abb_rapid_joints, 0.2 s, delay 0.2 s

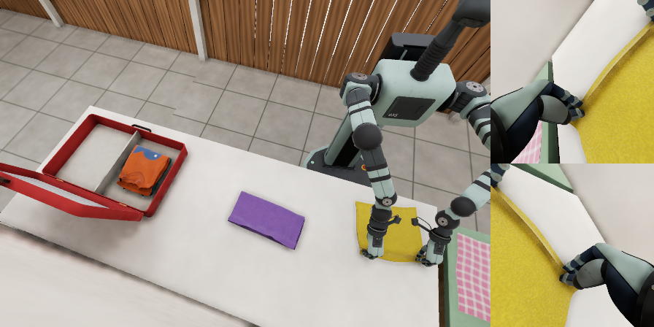R joints 108 5 33 76 26 10 -15, 643 -93 16, 6 1 -100, 100 5 6, 1, tips 12 28 105, 18 43 106, 3 42 106, -11 38 102. L joints 96 17 60 74 41 20 -37, 644 98 16, 6 -1 -100, -100 5 -6, 1, tips 13 -30 105, 20 -45 106, 2 -43 106, -11 -38 102. Torso joints 687. Base. Camera 886 -561 1082, -48 -6 -87, -12 99 0
T_ROB_R: MoveAbsJ [107.5,4.9,32.6,75.6,26.0,9.5,-15.1], vmax, fine, tool0;
T_ROB_R: g_MoveTo 1.4;
T_ROB_R: Set_thumb [12.1,28.3,105.3];
T_ROB_R: Set_index [18.0,42.8,105.7];
T_ROB_R: Set_middle [3.4,41.8,106.1];
T_ROB_R: Set_ring [-11.0,38.4,102.2];
T_ROB_L: MoveAbsJ [95.9,17.3,60.3,73.6,40.6,20.2,-36.6], vmax, fine, tool0;
T_ROB_L: g_MoveTo 0.5;
T_ROB_L: Set_thumb [12.9,-30.5,105.1];
T_ROB_L: Set_index [20.1,-44.5,106.3];
T_ROB_L: Set_middle [2.4,-42.6,105.7];
T_ROB_L: Set_ring [-10.6,-38.3,102.3];
Set_torso [687.2];
Set_base [0.0,0.0,0.0];

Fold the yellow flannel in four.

T_ROB_R: MoveAbsJ [106.9,4.9,32.4,75.3,25.8,9.4,-15.2], vmax, fine, tool0;
T_ROB_R: g_MoveTo 0.5;
T_ROB_R: Set_thumb [15.1,52.3,95.8];
T_ROB_R: Set_index [16.0,29.8,100.2];
T_ROB_R: Set_middle [3.4,35.5,102.4];
T_ROB_R: Set_ring [-10.9,38.4,102.0];
T_ROB_L: MoveAbsJ [95.4,17.2,60.1,73.1,40.4,20.0,-36.8], vmax, fine, tool0;
T_ROB_L: g_MoveTo 0.0;
T_ROB_L: Set_thumb [15.1,-53.7,95.2];
T_ROB_L: Set_index [15.9,-28.6,99.4];
T_ROB_L: Set_middle [4.3,-34.7,102.0];
T_ROB_L: Set_ring [-10.5,-38.2,102.2];
Set_base [-0.1,-0.1,0.0];
